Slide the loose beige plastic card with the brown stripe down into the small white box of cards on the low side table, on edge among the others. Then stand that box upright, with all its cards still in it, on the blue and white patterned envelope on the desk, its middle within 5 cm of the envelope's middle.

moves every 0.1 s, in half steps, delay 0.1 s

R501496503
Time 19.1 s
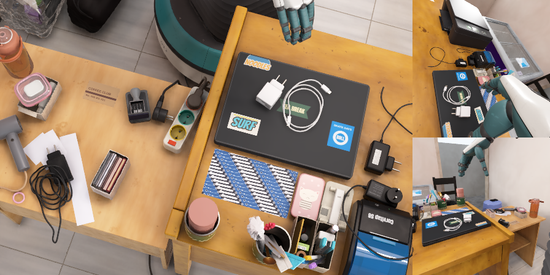C571 R553760408500600500547500412096t515488623i521606624m504606625r487607622l472604602e484661458

R498506495495496502500
R493520485490488505500
R483538470484480509500
R472556460476476513500
R459566455470480517500
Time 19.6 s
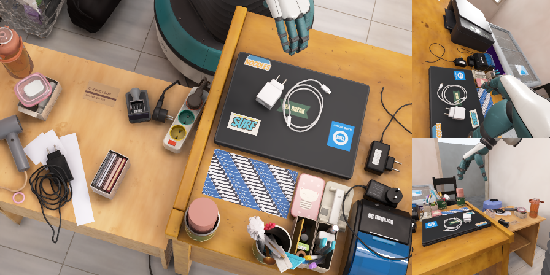C571 R549768401495599488558493419096t515488623i521606624m504606625r487607622l472604602e475674449

R447572459468486522500
R436574466470494529500
R430572476472502535500
R423566489475510540500
R418564502480518544500
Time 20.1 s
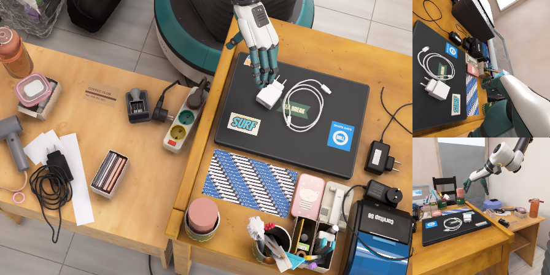C571 R530788391468587463564490423096t515488623i521606624m504606625r487607622l472604602e468695438

R420562515482524536500
R419562528483530524500
R415562533483532500500
R413560534483532477500
R410552535484530462500
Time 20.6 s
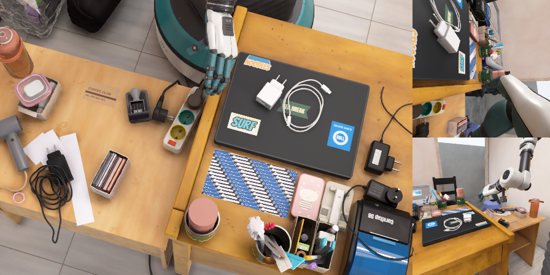C571 R506806397450578462542483411096t515488623i521606624m504606625r487607622l472604602e463713436

R417540535483524460500
R424530534481520465500
R445522529485516477500
R462514522490510486500
R470510519492508488500
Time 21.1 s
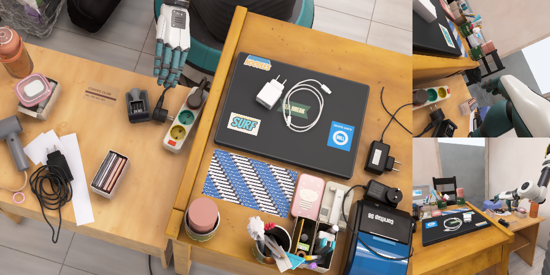C571 R488814405466584458519462409096t515488623i521606624m504606625r487607622l472604602e439733461

R467510520492508488500
R467510520489508490500e466562609
R464518527488508487500e476562611
R455526537487510489500e489514553
R445526544487512489500
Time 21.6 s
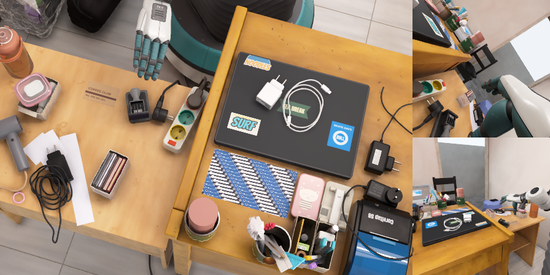C571 R478819412471583452506452413096t515488623i521606624m504606625r487607622l472604602e432744484

R451530541488510487500
R458534538492508488500
R460538539493510491500
R459546536493510491500
R457558531496508488500
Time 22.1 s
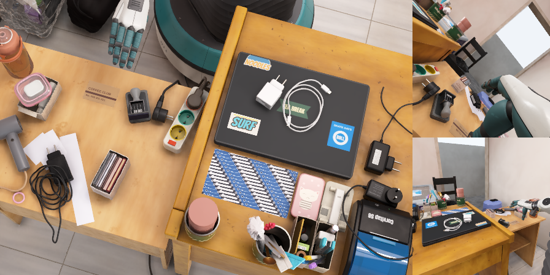C571 R465830422475581447493444418096t515488623i521606624m504606625r487607622l472604602e432752505

R456564520499508485500
R457560506500510483500
R461548496501508485500
R467536490502506488500
R473528488502508490500
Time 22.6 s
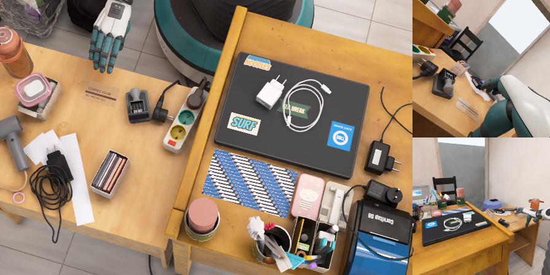C571 R454845423482584448480446419096t515488623i521606624m504606625r487607622l472604602e436760512

R480518491501506492500
R488508493
R495502496501502498500
hold
hold
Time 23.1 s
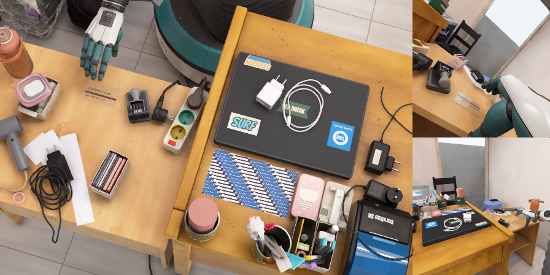C571 R451848422484585449474447419096t515488623i521606624m504606625r487607622l472604602e437762511

hold
hold
R502496501
R502494501
R503494499
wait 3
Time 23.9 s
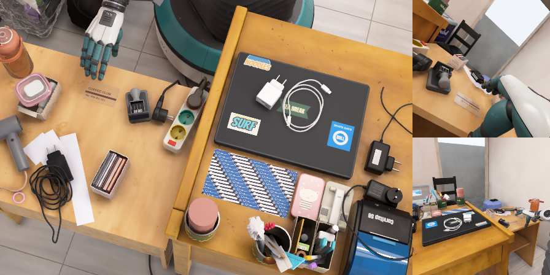C571 R451848422484585450474447419096t515488623i521606624m504606625r487607622l472604602e437762511

R502502501
R501514503e501514496
R501530503e500524489
R502540501502500501500e498532482
R503534499e498528482
R503520499e499518487
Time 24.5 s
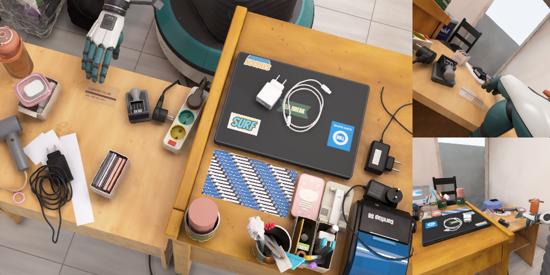C571 R451856422484585450474448419096t515488623i521606624m504606625r487607622l472604602e437769509

R503504499498500499500e498508493
hold
hold
hold
hold
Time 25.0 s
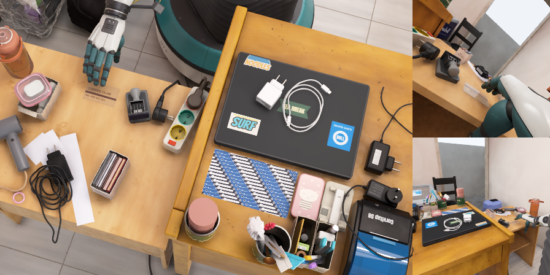C571 R451857422484585450474447419096t515488623i521606624m504606625r487607622l472604602e437769508

R502506494
R502516490499498502500
R500522489
R499522491
R501520492
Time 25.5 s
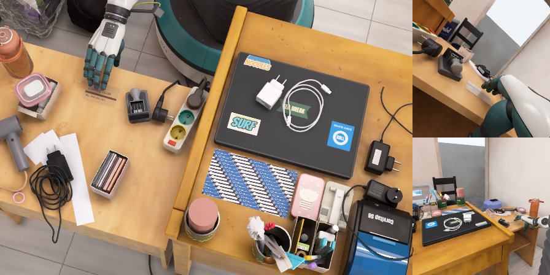C571 R451862420484585449475447419096t515488623i521606624m504606625r487607622l472604602e440775510

R503518492
R504510501
R504502512
R508498524
R512498536
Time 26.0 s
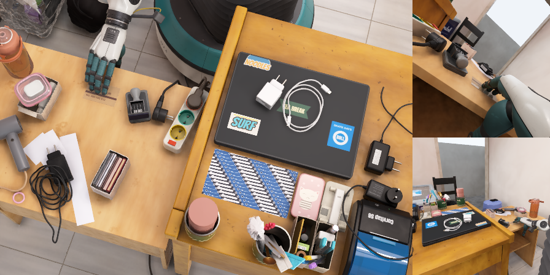C571 R452865420484584449475446419096t515488623i521607624m504608625r487607622l472604602e442778512

R514498548i500498501m500497501
R516498555
R517498553
R515500546m500496501
R511500534i500498501
